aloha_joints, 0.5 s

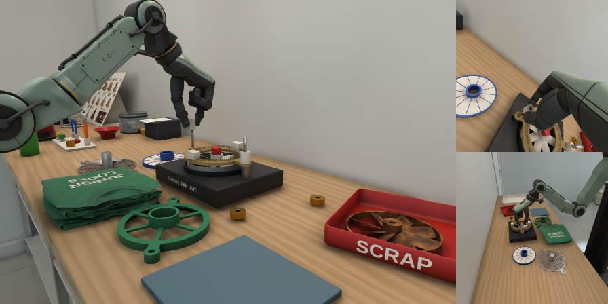R joints 9 21 108 -1 -92 1, 666 -76 148, 0 0 -100, 98 -18 0, 6, tips 20 38 148, 22 71 150, 9 54 76, -14 52 67. Torso joints 646. Base. Camera 81 -676 269, 75 62 -24, 63 -77 -2
[0.157, 0.359, 1.891, -0.013, -1.607, 0.023, 0.05, 0.020, 0.038, 0.148, 0.022, 0.071, 0.150, 0.009, 0.054, 0.076, -0.014, 0.052, 0.067, 0.646, 0.000, 0.000, 0.000]

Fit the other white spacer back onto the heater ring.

[0.157, 0.338, 1.869, -0.013, -1.561, 0.024, 0.00, 0.021, 0.045, 0.147, 0.022, 0.065, 0.148, 0.009, 0.055, 0.076, -0.014, 0.052, 0.067, 0.646, 0.000, 0.000, 0.000]
